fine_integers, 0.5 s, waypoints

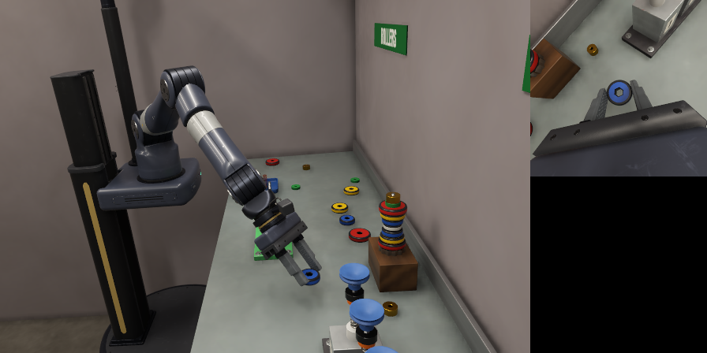R 519 -594 77, 53 -37 -76, -57 -82 0, 43. Base. Camera 487 -1329 580, -5 93 -36, 100 2 -9
51884,-59430,7718,26408,-8304,9689,4346,0,0,0

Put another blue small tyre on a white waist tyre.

48084,-43460,19783,29133,-1474,10720,3557,-1,1,1
